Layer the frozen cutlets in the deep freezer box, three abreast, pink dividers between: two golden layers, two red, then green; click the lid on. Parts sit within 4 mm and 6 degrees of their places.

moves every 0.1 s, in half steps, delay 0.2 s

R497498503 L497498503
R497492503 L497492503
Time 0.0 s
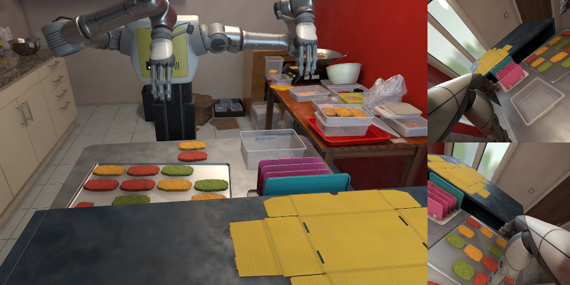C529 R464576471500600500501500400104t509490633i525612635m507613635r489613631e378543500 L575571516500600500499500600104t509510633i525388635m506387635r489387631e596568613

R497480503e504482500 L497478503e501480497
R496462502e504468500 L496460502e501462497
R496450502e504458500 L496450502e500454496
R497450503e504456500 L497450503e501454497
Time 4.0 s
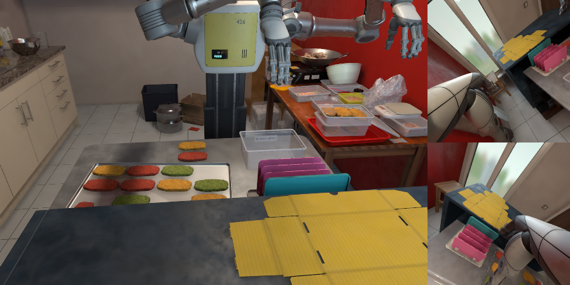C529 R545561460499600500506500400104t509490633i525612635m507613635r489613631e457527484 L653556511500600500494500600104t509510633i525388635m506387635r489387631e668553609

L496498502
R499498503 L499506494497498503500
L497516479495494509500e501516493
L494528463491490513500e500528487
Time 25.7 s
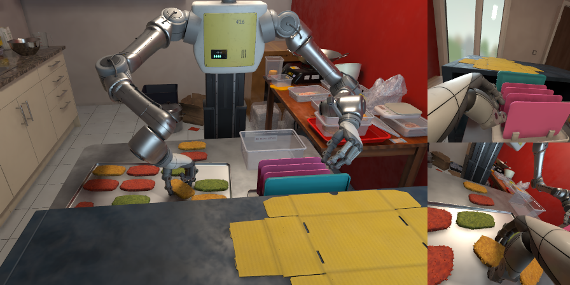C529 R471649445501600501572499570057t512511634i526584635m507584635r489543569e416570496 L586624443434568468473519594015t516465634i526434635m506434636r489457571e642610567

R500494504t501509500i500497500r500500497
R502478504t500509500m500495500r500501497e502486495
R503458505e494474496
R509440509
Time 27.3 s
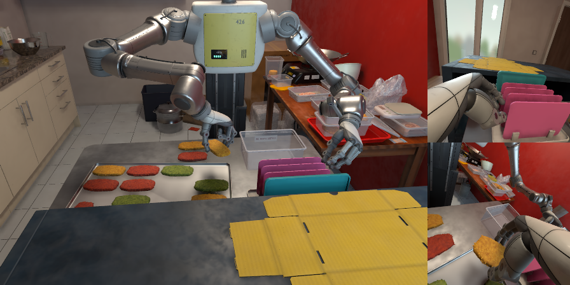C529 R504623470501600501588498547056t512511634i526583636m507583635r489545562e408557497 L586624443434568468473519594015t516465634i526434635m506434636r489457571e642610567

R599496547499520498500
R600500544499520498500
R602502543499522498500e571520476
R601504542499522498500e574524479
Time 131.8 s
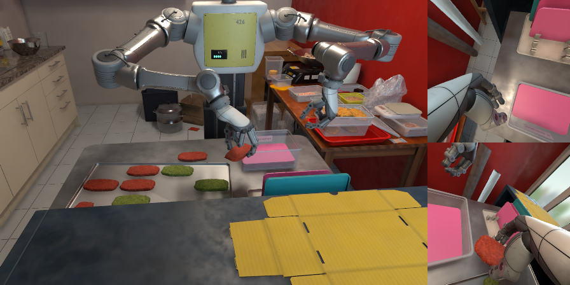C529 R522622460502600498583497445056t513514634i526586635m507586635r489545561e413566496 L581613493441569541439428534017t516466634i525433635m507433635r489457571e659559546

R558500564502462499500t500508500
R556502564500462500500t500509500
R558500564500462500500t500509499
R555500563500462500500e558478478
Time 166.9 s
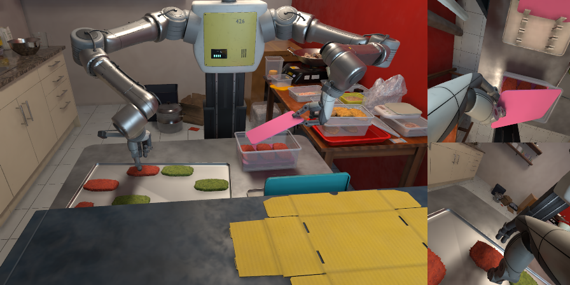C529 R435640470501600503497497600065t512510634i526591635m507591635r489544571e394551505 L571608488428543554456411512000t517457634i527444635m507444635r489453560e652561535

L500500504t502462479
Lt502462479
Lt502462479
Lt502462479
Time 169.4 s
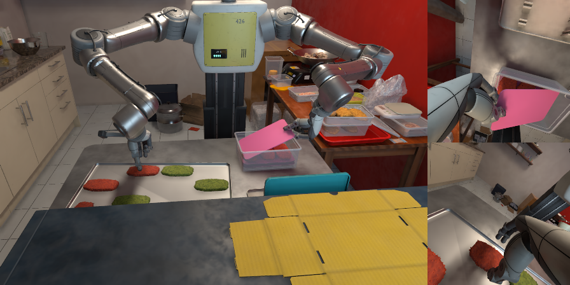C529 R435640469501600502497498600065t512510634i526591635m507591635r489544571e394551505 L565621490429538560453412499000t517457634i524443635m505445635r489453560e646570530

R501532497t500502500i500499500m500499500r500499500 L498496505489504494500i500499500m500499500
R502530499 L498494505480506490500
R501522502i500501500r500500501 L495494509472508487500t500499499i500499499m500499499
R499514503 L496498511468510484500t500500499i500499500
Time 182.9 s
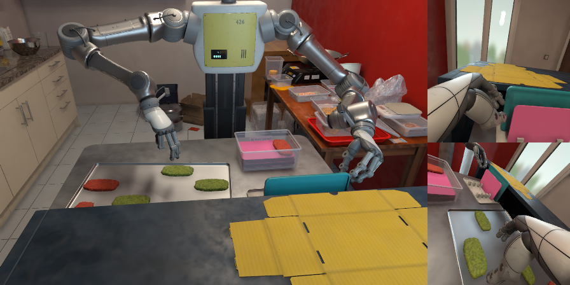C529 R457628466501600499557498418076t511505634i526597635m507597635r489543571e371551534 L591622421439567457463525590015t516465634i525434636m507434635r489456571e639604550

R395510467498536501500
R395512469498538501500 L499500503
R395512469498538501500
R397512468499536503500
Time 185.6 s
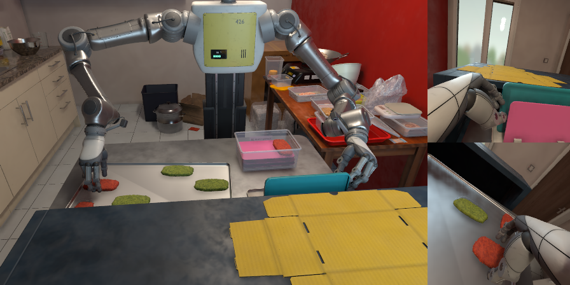C529 R406647449500600498497498400066t512509634i526591635m507591635r489543571e367556544 L588625419440565453462528588015t516465634i525434636m507434635r489456571e634609550

Rt501504500i500495500m500495500
Rt501505500i500495500m500495500
Rt500503500i500499500m500499500
Rt500508500i499498500m500498499r500501497
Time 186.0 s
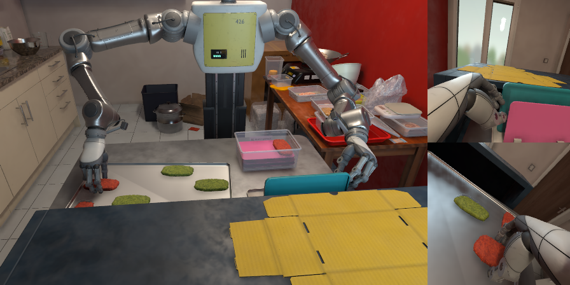C529 R406649449500600498497498400057t512512634i526585635m507586636r489543571e367558544 L589625419440565453462529588015t516465634i525434636m507434635r489456571e634609550

Rt500508500r500500497
R501500502t501509499i500497499m500497499r500500497
R501498502t501509499r500500497
R501494502t501509500i500496500m500496500r500500497
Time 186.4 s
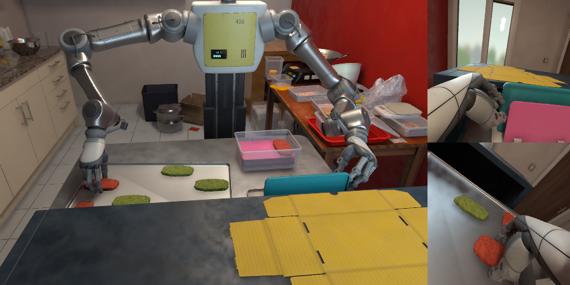C529 R406649449500600499497499400057t512512634i525585636m507585635r489544569e367558544 L589625419440565453462529588015t516465634i525434636m507434635r489456571e634609550

R503476503t500509500r500500497
R506456504498498501500
R514442507498494501500t500508500r500501497
R522438510500492500500
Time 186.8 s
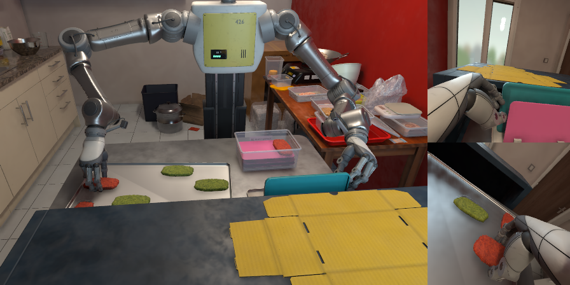C529 R406646449500600498497498400056t512513634i526585636m507585636r489544565e367557544 L588625419440565453462528588015t516465634i525434636m507434635r489456571e634609550

R535444515500488500500
R548454518500482500500t500508499r500502499
R568468524500474500500
R583474528500468500500e506488484
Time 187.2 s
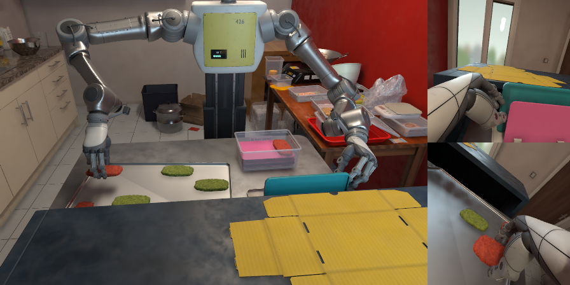C529 R410636450500600498503498400056t512513634i526585636m507585636r489544563e365549545 L589625419440565453462529588015t516465634i525434636m507434635r489456571e634609550

R597482534502464499500e509496476
R604484535502462499500e512502473 Le504494494
R610486537501460497500e515508466
R609482536499460498500e519504460
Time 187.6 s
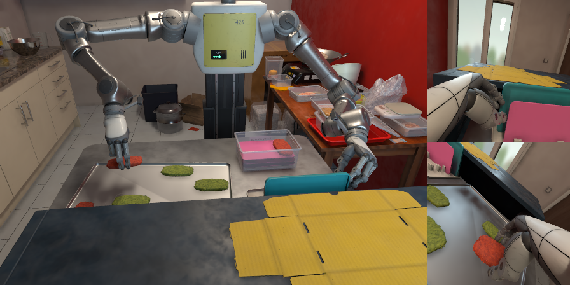C529 R429630456500600498527498404056t512513634i526585636m507585636r489546562e366546543 L588625419440565453462528588015t516465634i525434636m507434635r489456571e634610550

R608486538500460500500e522512457
R605484537500460500500e525510453
R605486537502460499500
R607484536501460497500
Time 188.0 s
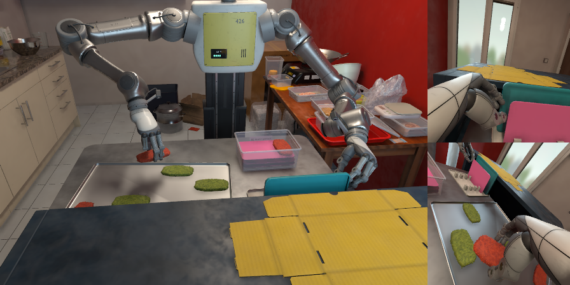C529 R452627464500600498554498416056t512513634i526585636m507585636r489546562e369548537 L588625419440565453462528588015t516465634i525434636m507434635r489456571e634608550

R607484536502460499500
R607484536500460500500
R607486536500460500500
R607486536501460497500e561498428
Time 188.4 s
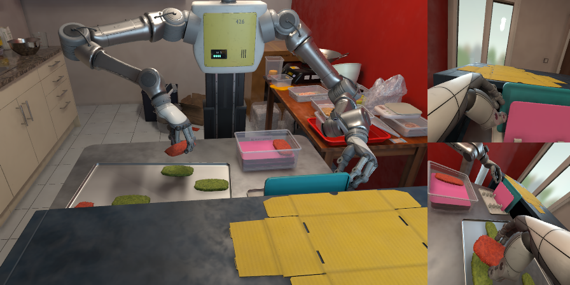C529 R471625470501600499573498432056t512513634i526585636m507585636r489546562e376550526 L589625419440565453462528588015t516465634i525434636m507434635r489456571e634609550

R607488536501460497500
R606490535500460500500
R606494535500460500500
R606496535502460499500
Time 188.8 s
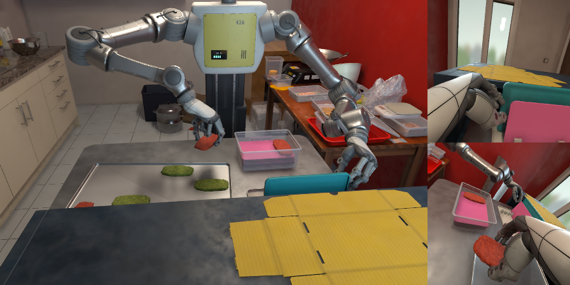C529 R496623478502600499591498459056t512513634i526585636m507585636r489546562e387551511 L589625419440565453462528588015t516465634i525434636m507434635r489456571e635609550

R607500532501462497500
R606500530499462498500
R595502529500464500500e601480447
R582500526500468500500e593476457
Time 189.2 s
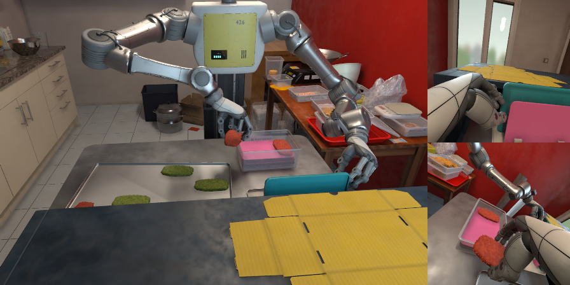C529 R519623484502600500599498486056t512513634i526585636m507585636r489546562e406550497 L589625419440565453462528588015t516465634i525434636m507434635r489456571e635609550

R565500521499476498500e572484471
R547500516499484498500e557492480
R527500512499490498500e534492489
R512500508e517492494
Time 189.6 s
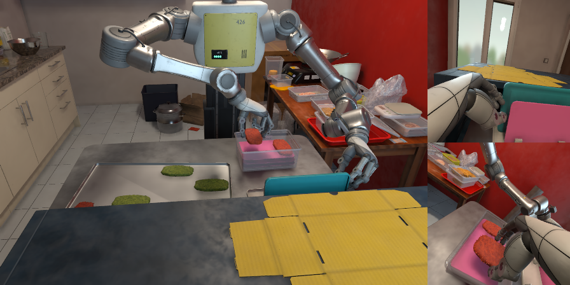C529 R536623489501600500600499508056t512513634i526585636m507585636r489546562e424547488 L589625419440564453462528588015t516465634i525434636m507434635r489456571e635609550

R502498504500498500500e510498498
Re502498499
hold
hold
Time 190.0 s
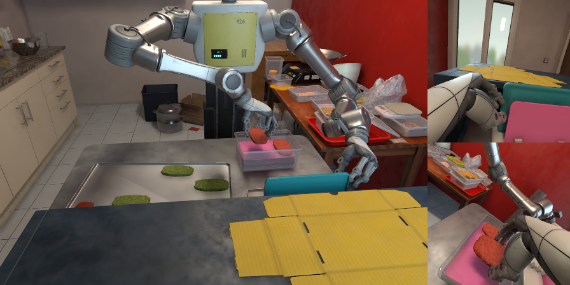C529 R539624489502600500599498511056t512513634i526585636m507585636r489546562e429546486 L589625419440564453462528588015t516465634i525434636m507434635r489456571e634608550

hold
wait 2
R495498503
hold
hold
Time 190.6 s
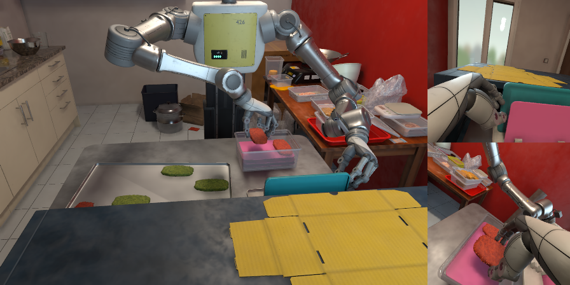C529 R539624489502600500599498511056t512513634i526585636m507585636r489546562e429546486 L589625419440564453462528588015t516465634i525434636m507434635r489456571e635609550

hold
R496520506499500498500
R493544510501498497500
R493556510
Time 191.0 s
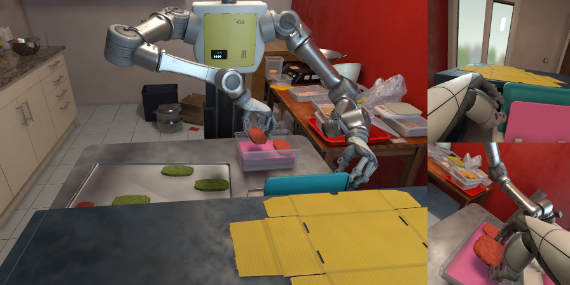C529 R538624489501600500599499511056t512513634i526585636m507585636r489546562e429546487 L589625419440564453462528588015t516465634i525434636m507434635r489456571e635609550

R497550503
R499540503
R497528503
R497514503
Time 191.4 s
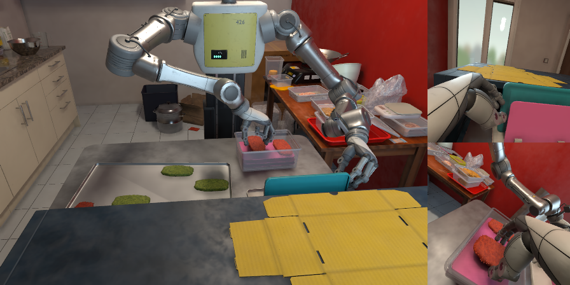C529 R538634490503600501599497512056t512513634i526585636m507585636r489546562e429554487 L589625419440565453462528588015t516465634i525434636m507434635r489456571e635609550

hold
hold
Rt500504500i500498500m500498500
R499500503498500501500t500499500i500499500m500499500
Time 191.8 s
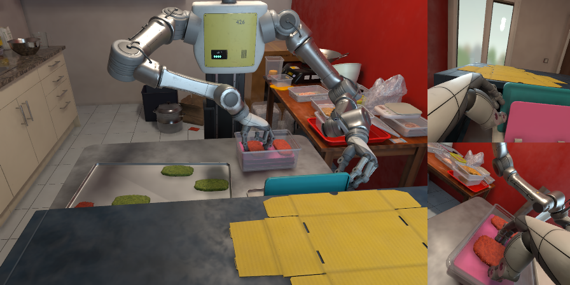C529 R538638491502600501599498512056t512513634i526585636m507585636r489546562e429558488 L589625419440564453462528588015t516465634i525434636m507434635r489456571e635609550

R499498503499500503500i500501500m500501500
R499498503498500505500t500499500
R498498501500502504500i500502500m500502500
Rt500499500m500502500
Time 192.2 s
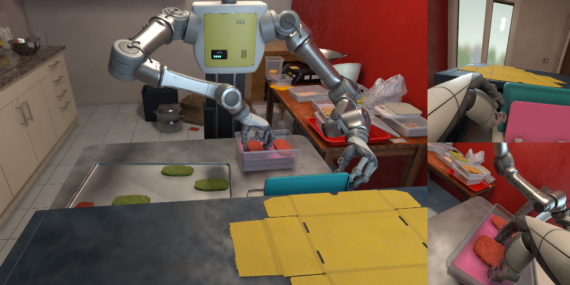C529 R538638490501600500599499512058t512511634i526586636m507586636r489546562e430557488 L589625419440564453462528588015t516465634i525434636m507434635r489456571e635609550

R498498501500500500500t499496500i500504500m500505500
Rm500506500
Rt500499500
R499498503499500503500t500503500i500498500m500498500r500497510
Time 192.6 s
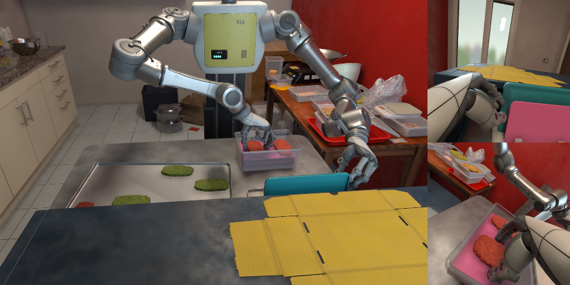C529 R538637490499600500599501512064t512508634i526589636m507589636r489546562e431557487 L589625419440564453462528588015t516465634i525434636m507434635r489456571e635609550

R502492504499500516500t501506500i500494500m500492500
R506488504496500530500t501509500i500491500m500489500
R507488506495500537500t502510500i500495500m500495500
R504490505495500537500t502509500i500495500m500495500
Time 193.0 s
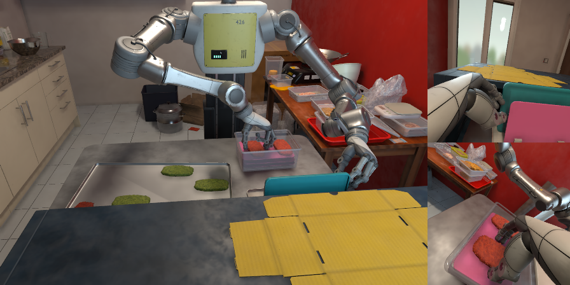C529 R538637490495600500599505512061t512511634i526587636m507588636r489543570e433555486 L589625419440565453462528588015t516465634i525434636m507434635r489456571e635609550

R496490502496500530500t501503500
R492494502496500520500t500503500
R487498500498500510500t500503499i499497499m500497499r500500499
R485500500t500501500i500499500m500499500
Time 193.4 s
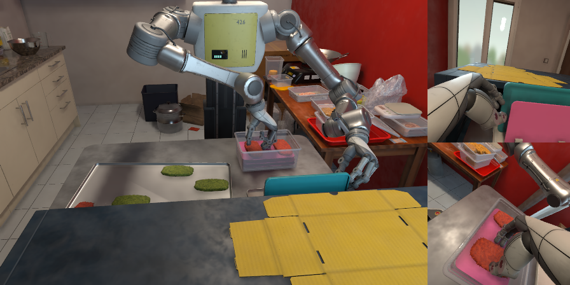C529 R538635490469595497594531511042t514521634i526579636m507580636r489543572e448544483 L589625419440564453462528588015t516465634i525434636m507434635r489456571e635609550

R487500500t500501500
R490500502i500501500
R492500502r500500501
R492500502
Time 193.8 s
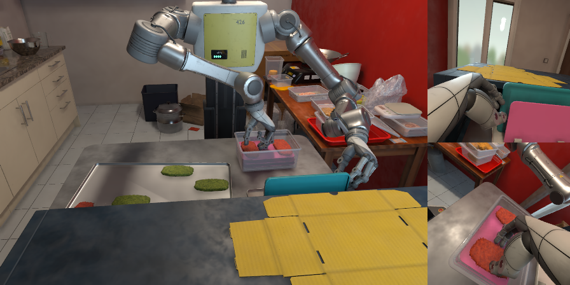C529 R535635490466594496593534511039t514523634i526578636m507579636r489543571e449543483 L589625419440564453462528588015t516465634i525434636m507434635r489456571e635609550

hold
hold
hold
Re508486498
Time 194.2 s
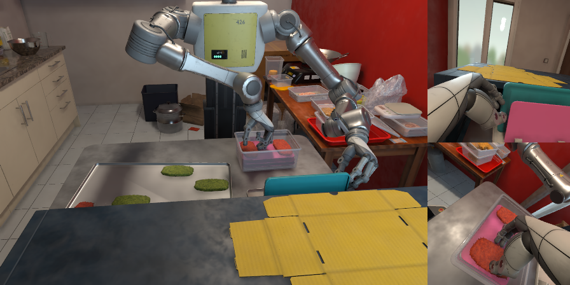C529 R534635490466594496593534511039t514523634i526579635m507579636r489543572e448543483 L589625419440564453462528588015t516465634i525434636m507434635r489456571e635609550

Re530448499
Re549412502
Re568398508
Re578398517
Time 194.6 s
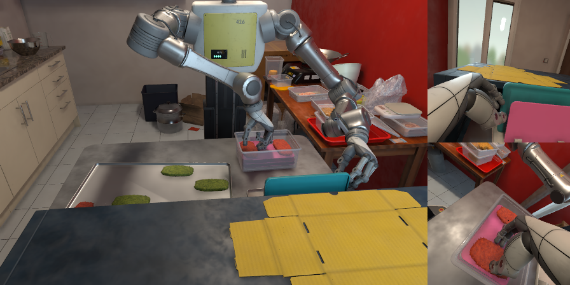C529 R534635490466594496593534511039t514523634i526579635m507579636r489543572e450538483 L589625419440564453462528588015t516465634i525434636m507434635r489456571e635609550

Re582404524
Re584416529
Re583432532
Re576448531
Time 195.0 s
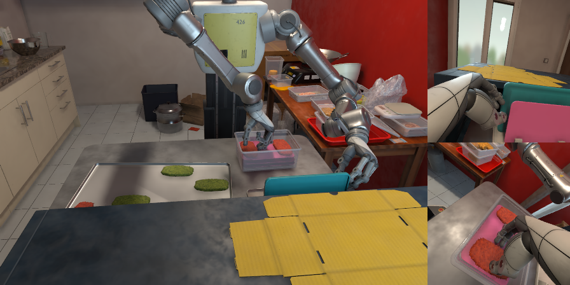C529 R534635490466594496593534511039t514523634i526579635m507579636r489543572e465517486 L589625419440564453462528588015t516465634i525434636m507434635r489456571e635609550

Re564462528
Re548476522
Re534486515
hold
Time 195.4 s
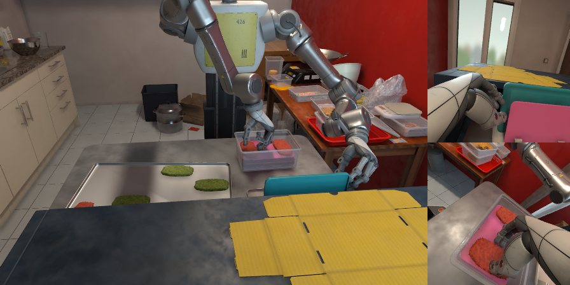C529 R534635490466594496593534511039t514523634i526579635m507579636r489543572e479506492 L589625419440564453462528588015t516465634i525434636m507434635r489456571e634609550

Re518498505
hold
hold
hold
